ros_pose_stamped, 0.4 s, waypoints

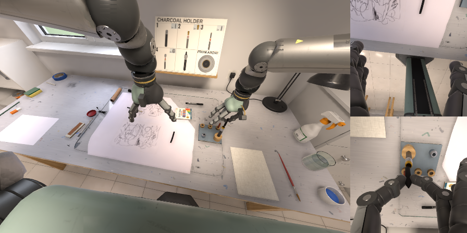R 514 -198 201, 0 0 -100, -10 99 0, 3, tips 0 -12 144, 23 84 143, 0 9 146, -23 78 145. L 392 126 322, 0 0 -100, 0 -100 0, 126, tips 0 76 145, 23 -74 147, 0 -74 147, -23 -74 147. Base. Camera 131 10 650, 63 8 -77, 13 -99 0
right_pose: {position: {x: 0.5139, y: -0.1976, z: 0.2014}, orientation: {x: 0.051, y: -0.999, z: -0.001, w: 0.002}}
right_gripper: {position: 0.0033}
right_thumb: {thumb_x: 0.0000, thumb_y: -0.0120, thumb_z: 0.1444}
right_index: {index_x: 0.0230, index_y: 0.0838, index_z: 0.1432}
right_middle: {middle_x: 0.0000, middle_y: 0.0090, middle_z: 0.1464}
right_ring: {ring_x: -0.0230, ring_y: 0.0777, ring_z: 0.1450}
left_pose: {position: {x: 0.3916, y: 0.1256, z: 0.3221}, orientation: {x: -1.000, y: -0.001, z: 0.001, w: 0.000}}
left_gripper: {position: 0.1261}
left_thumb: {thumb_x: 0.0000, thumb_y: 0.0757, thumb_z: 0.1449}
left_index: {index_x: 0.0230, index_y: -0.0740, index_z: 0.1466}
left_middle: {middle_x: 0.0000, middle_y: -0.0740, middle_z: 0.1466}
left_ring: {ring_x: -0.0230, ring_y: -0.0740, ring_z: 0.1466}
base: {forward: 0.0000, left: 0.0000, turn_left: 0.000}

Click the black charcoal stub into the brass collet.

right_pose: {position: {x: 0.5136, y: -0.1972, z: 0.1926}, orientation: {x: 0.051, y: -0.999, z: -0.016, w: 0.004}}
right_gripper: {position: 0.0000}
right_thumb: {thumb_x: 0.0000, thumb_y: 0.0074, thumb_z: 0.1341}
right_index: {index_x: 0.0230, index_y: 0.0887, index_z: 0.1398}
right_middle: {middle_x: 0.0000, middle_y: -0.0210, middle_z: 0.1279}
right_ring: {ring_x: -0.0230, ring_y: 0.0778, ring_z: 0.1449}
left_pose: {position: {x: 0.3917, y: 0.1259, z: 0.3220}, orientation: {x: -1.000, y: -0.001, z: 0.001, w: 0.000}}
base: {forward: 0.0001, left: 0.0000, turn_left: 0.000}
